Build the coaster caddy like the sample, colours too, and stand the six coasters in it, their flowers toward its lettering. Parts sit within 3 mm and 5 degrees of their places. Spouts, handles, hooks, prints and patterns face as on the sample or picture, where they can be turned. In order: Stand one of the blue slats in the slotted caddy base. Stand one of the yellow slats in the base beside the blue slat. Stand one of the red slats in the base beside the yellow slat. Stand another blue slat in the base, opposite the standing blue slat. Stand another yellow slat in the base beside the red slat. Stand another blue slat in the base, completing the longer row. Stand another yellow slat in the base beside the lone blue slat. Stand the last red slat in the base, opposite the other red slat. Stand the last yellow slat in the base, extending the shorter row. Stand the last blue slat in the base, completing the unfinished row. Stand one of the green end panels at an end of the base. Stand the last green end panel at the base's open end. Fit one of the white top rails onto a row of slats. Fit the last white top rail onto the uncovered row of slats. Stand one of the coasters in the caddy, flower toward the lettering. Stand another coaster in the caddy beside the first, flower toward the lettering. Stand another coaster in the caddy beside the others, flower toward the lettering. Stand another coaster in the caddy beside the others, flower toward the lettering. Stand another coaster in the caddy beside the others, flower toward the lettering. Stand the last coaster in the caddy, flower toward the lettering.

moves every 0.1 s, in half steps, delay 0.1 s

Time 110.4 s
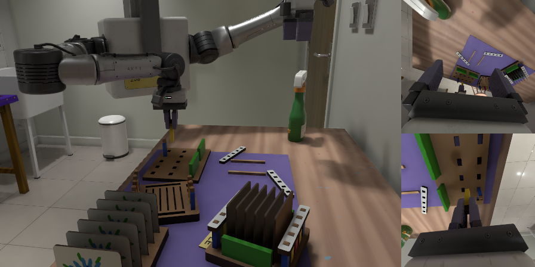C519 R479573472499600501400499504009e407523433 L571512493500600500511500401094e592487569

R532520389498488499500
R532522389498490499500
R532522389498490499500e507502501
R531522391498488499500
R531518393497488500500
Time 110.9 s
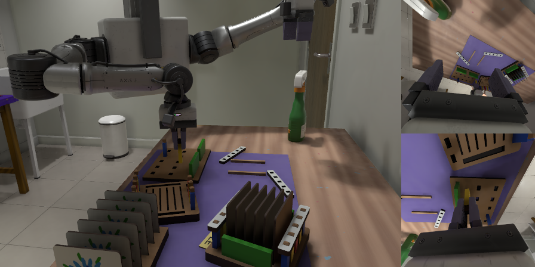C519 R486578446500600501400500494009e406525433 L571512493500600500511500401094e592487569

R528520404499490502500
R521526434500494500500
R511532468498496499500
R504524493
hold
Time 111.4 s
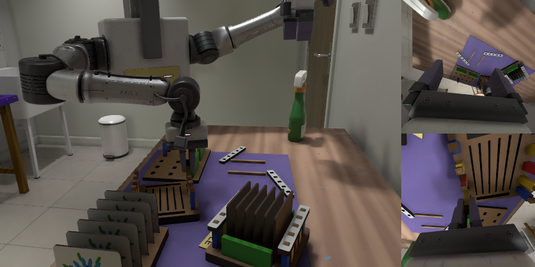C519 R491584426500600501401500487009e411528434 L571512493500600500511500401094e592488569

hold
R501500498
hold
hold
hold
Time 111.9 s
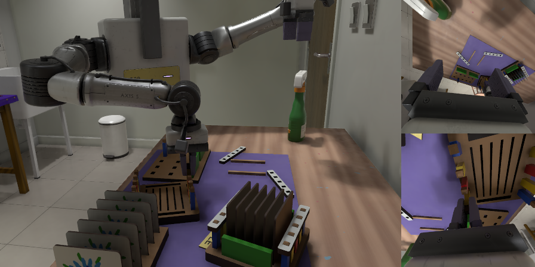C519 R492585426500600500401500487009e411528434 L571512493500600500511500401094e592488569

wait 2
R499506502
R499512502
R498512499
R500506497
R499512502
R497518503500500503500
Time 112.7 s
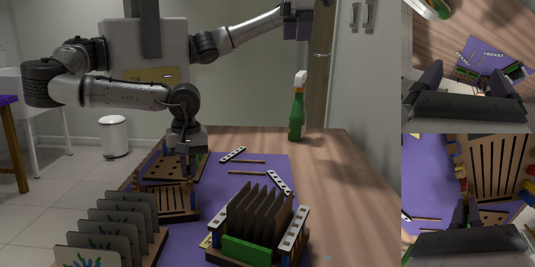C519 R491586426500600500401500487009e411529434 L571512493500600500511500401094e592488569

R496518505
hold
hold
R495532506
R494546508
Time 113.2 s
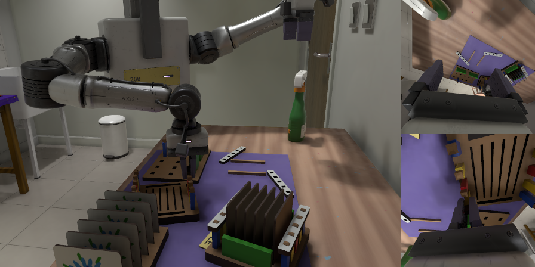C519 R492587426500600500401500486009e411530434 L571512492500600500511500401094e592488569

R492552509503500503500
R490554512505500504500e502524504
R490546512e503516503
hold
hold
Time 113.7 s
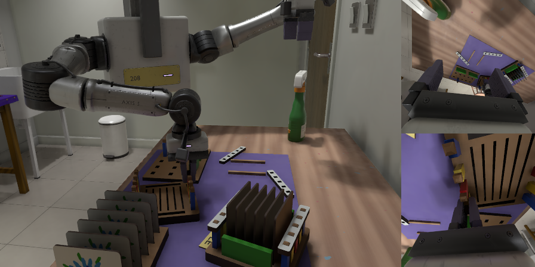C519 R492590426500600500401500487009e411531434 L571512492500600500511500401094e592487569

hold
R495524506502500501500
R499506502500500500512
R500502500
hold
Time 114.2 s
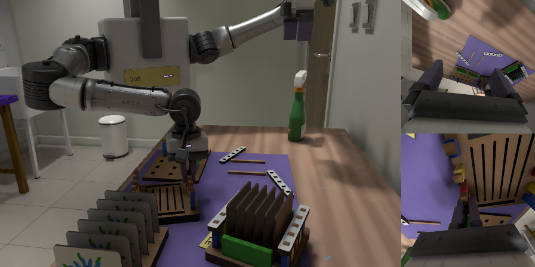C519 R492590426500600500401500487009e411531434 L571512493500600500511500401094e592488569

hold
hold
hold
R500496500
R500474500
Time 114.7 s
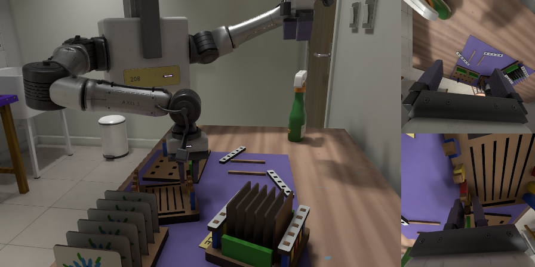C519 R492590426500600500401500487021e411531434 L571512493500600500511500401094e592487569

R498452506500502500500
R487450531500508500503
R476464563500512500500e475478495
R469482588500512500500e473482496
R465494596500512500500
